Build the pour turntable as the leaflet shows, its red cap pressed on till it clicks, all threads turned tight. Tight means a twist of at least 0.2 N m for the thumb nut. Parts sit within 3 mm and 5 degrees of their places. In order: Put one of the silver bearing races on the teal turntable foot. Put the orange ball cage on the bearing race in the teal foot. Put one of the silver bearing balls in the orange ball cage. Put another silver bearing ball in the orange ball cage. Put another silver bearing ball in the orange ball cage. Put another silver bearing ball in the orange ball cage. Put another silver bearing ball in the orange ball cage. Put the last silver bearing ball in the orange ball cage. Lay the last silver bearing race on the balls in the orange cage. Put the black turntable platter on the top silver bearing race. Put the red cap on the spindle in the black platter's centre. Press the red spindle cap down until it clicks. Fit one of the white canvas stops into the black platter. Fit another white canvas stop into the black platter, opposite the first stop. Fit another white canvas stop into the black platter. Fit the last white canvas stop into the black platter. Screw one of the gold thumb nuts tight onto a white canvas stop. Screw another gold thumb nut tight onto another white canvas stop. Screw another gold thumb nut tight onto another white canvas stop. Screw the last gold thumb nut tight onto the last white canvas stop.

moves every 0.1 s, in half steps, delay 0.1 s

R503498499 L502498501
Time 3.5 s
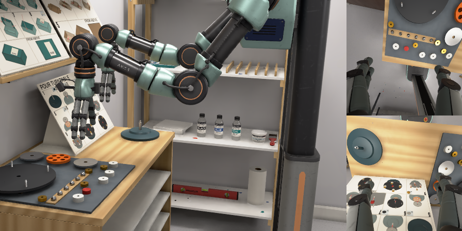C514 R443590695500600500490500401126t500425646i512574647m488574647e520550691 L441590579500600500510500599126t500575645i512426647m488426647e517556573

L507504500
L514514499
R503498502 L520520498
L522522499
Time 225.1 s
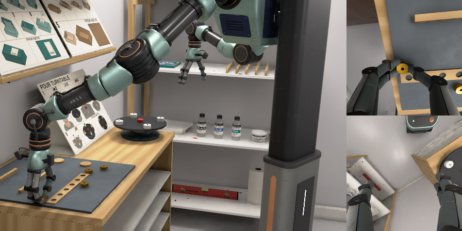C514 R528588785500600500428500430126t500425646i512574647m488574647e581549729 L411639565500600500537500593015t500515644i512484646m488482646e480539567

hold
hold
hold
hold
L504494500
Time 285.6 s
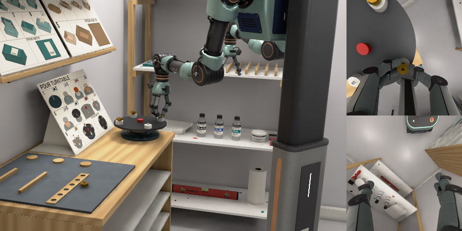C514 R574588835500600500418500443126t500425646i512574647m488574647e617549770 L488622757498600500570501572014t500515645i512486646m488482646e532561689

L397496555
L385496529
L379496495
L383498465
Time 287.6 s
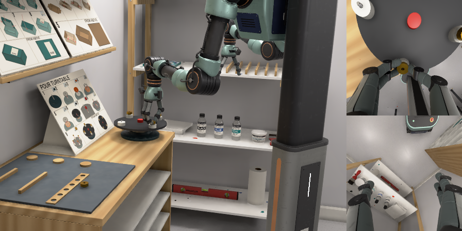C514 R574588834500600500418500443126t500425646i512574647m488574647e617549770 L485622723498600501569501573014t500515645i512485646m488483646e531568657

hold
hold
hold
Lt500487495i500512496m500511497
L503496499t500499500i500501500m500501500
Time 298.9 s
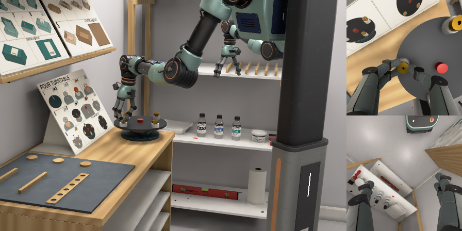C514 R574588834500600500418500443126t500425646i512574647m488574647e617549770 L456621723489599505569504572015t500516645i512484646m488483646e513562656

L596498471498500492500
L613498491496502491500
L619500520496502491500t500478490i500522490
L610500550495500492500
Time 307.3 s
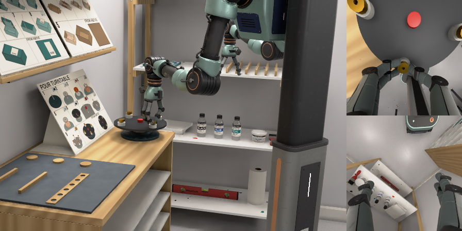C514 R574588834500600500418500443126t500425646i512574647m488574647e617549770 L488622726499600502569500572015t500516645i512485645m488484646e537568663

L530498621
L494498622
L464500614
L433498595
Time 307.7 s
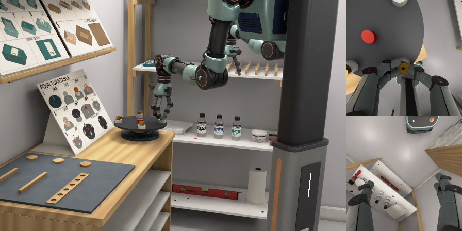C514 R574588835500600500418500443126t500425646i512574647m488574647e617549770 L492622751498600501569501572015t500516645i512485645m488484646e535563686

L412498573
L395498547
L386498518
L383498486
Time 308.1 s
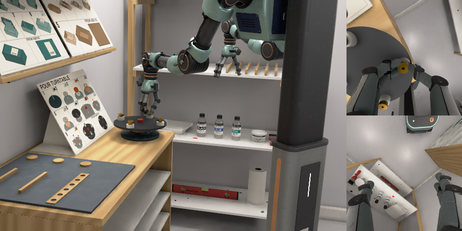C514 R574588834500600500418500443126t500425646i512574647m488574647e617549770 L473622765498600501569501572015t500516645i512485646m488484646e516550699

L389498456
L404498426
L423498403
L456498390
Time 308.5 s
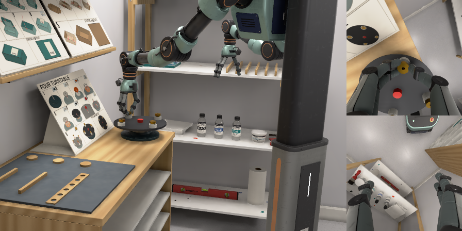C514 R574588835500600500418500443126t500425646i512574647m488574647e617549770 L451622755498600501569500572015t500516645i512485646m488484646e503546693

L484498383
L515498385
L542500390
L572500408
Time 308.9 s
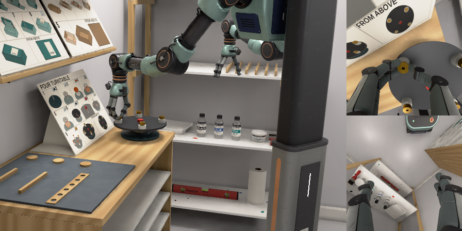C514 R574588834500600500418500443126t500425646i512574647m488574647e617549770 L449622732498600502569500572015t500516645i512485646m488484646e506557669

L595500424
L600498453t500478490i500521490
L598500477
L575498496
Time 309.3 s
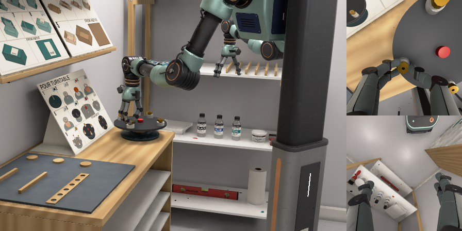C514 R574588834500600500418500443126t500425646i512574647m488574647e617549770 L467622718497600502569500572015t500516645i512485646m488484646e517564652

L554498504
L530498504
L513500501
hold
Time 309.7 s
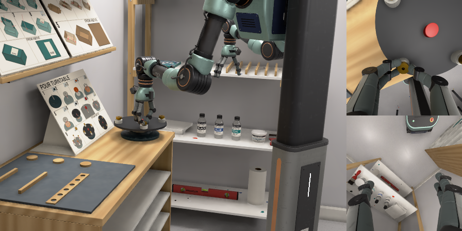C514 R574588834500600500418500443126t500425646i512574647m488574647e617549770 L476622719498600501569500572014t500516645i512486645m488484646e523566652

hold
hold
Lt500485494i500513495m500511496
L503496499t500496499i500503499m500503499
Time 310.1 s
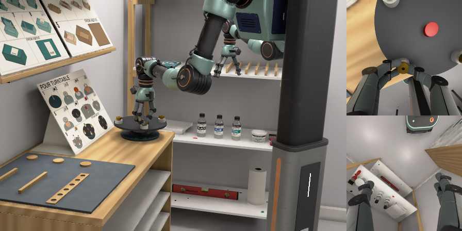C514 R574588834500600500418500443126t500425646i512574647m488574647e617549770 L476622719498600501569500573014t500516645i512486645m488484646e523566652

L503494499t500501500i500499500m500499500
L503492499t500502500i500498500m500498500
L503478499t500503500i500497500m500497500
L502464497t500505500i500495500m500495500
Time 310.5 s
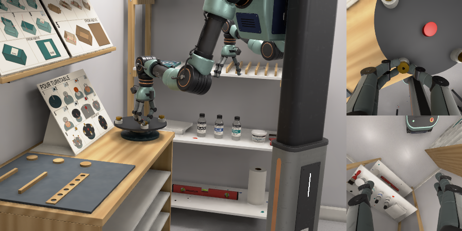C514 R574588834500600500418500443126t500425646i512574647m488574647e617549770 L476620719498600502569500572020t500519645i512483646m488481646e522566652

L497454489t500514500i500485501m500486500
L490454478498500499500t500518500i500481501m500482500
L477460456
L467468434
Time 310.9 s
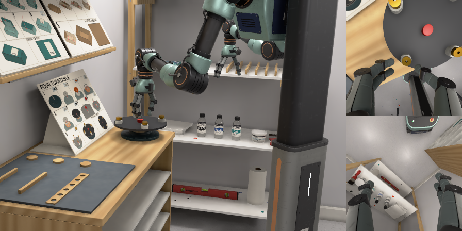C514 R574588834500600500418500443126t500425646i512574647m488574647e617549770 L474612715498600501569500572052t500536645i512466647m488465646e517563647

L462472416i500496500
L459472413499500497500t500502500
L458472414
L461474421
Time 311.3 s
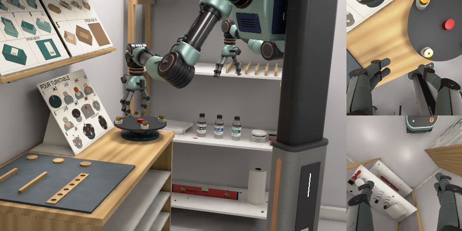C514 R574588834500600500418500443126t500425646i512574647m488574647e617549770 L465606697499600501569500572059t500539645i512463647m488462646e502550626

L472480439498500499500
L481484458
L492490481
hold
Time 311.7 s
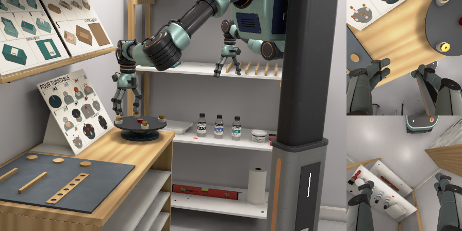C514 R574588834500600500418500443126t500425646i512574647m488574647e617549770 L461603688500600500569500572059t500539645i512463647m488462646e494536616

L504498498
hold
hold
hold
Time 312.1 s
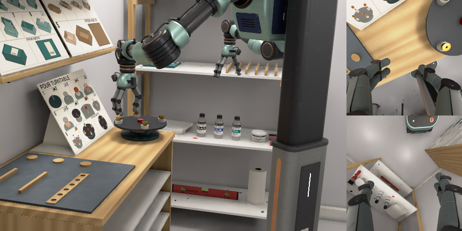C514 R574588834500600500418500443126t500425646i512574647m488574647e617549770 L461603688500600500569500572059t500539645i512463647m488462646e494536616

hold
hold
hold
hold
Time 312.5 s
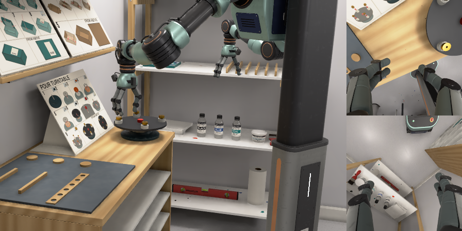C514 R574588834500600500418500443126t500425646i512574647m488574647e617549770 L461603688500600500569500572059t500539645i512463647m488462646e494536616

hold
hold
hold
hold
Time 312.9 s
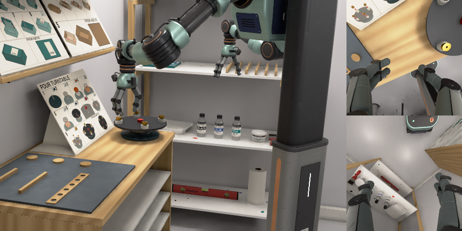C514 R574588834500600500418500443126t500425646i512574647m488574647e617549770 L461603688500600500569500572059t500539645i512463647m488462646e494536616

done
